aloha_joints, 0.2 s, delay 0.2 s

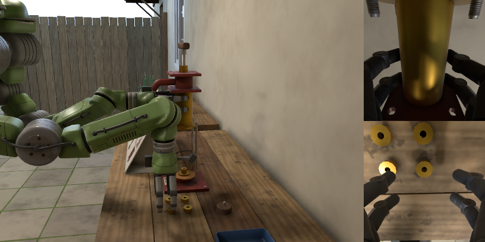R joints 0 -21 82 45 130 134 -131, 494 -196 48, 0 0 -100, -14 -99 0, 73, tips 18 -45 146, 18 45 147, -18 45 147, -18 -45 147. L joints -34 -32 66 83 -35 -44 -38, 600 -21 294, 99 -14 -2, 14 99 1, 50, tips 19 32 146, 18 -34 146, -18 -34 146, -18 32 145. Torso joints 693. Base. Camera 323 -951 482, 27 93 -25, 96 -28 0
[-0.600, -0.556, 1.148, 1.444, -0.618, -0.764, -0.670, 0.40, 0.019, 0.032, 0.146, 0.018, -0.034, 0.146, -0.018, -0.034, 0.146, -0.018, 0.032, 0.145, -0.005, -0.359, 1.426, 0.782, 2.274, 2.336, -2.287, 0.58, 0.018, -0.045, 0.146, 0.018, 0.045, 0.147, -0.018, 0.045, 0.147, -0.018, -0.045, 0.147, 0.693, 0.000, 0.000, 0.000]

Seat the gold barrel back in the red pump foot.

[-0.602, -0.539, 1.033, 1.440, -0.741, -0.693, -0.554, 0.28, 0.018, -0.007, 0.128, 0.018, 0.020, 0.118, -0.018, 0.020, 0.118, -0.018, -0.021, 0.117, -0.006, -0.365, 1.428, 0.787, 2.275, 2.335, -2.287, 0.40, 0.018, -0.035, 0.146, 0.018, 0.035, 0.147, -0.018, 0.035, 0.147, -0.018, -0.035, 0.147, 0.694, 0.000, 0.000, 0.000]
